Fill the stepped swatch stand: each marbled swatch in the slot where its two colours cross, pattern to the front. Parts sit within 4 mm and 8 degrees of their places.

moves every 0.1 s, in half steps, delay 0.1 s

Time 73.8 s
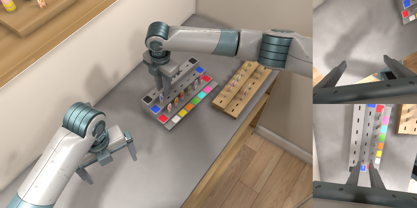C556 R487710404500600500571500429028e570643384 L448692321500600500588500547128e413639245

R622490540498496499500
R626494542498496499500
R626496542500496500500
R626498542500494500500
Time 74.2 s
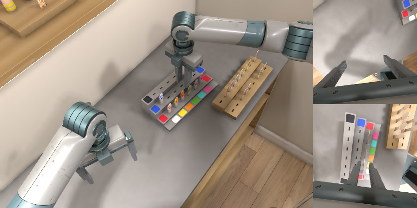C556 R507708411500600500572500431028e590645391 L448692321500600500588500547128e413639245

R626500542500494500500
R626502542498494499500
R626504542498494499500
R626506542
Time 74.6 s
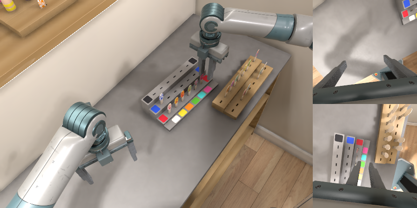C556 R529709419500600500575501434028e611645395 L448692321500600500588500547128e413639245

R626508542500496500500
R621510539500496500500
R610514534
R586516528
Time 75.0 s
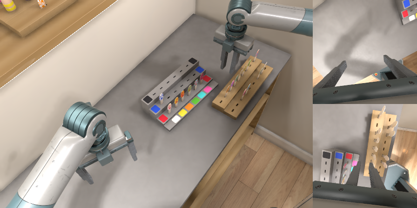C556 R551710426500600500577500436028e630644395 L448692321500600500588500547128e413639245

R563516520
R535512509
hold
hold
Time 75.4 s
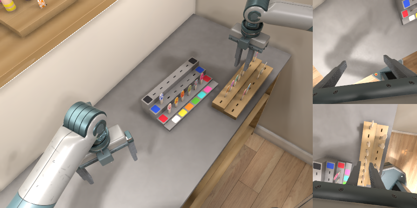C556 R563713431500600500577500436028e640643393 L448692321500600500588500547128e413639245

R501498498
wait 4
R498500499
hold
hold
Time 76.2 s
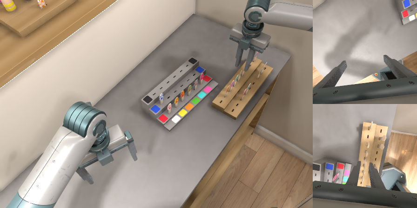C556 R563714431500600500577500436028e640643393 L448692321500600500588500547128e413639245

hold
hold
R503520497
R503540497
R503554497
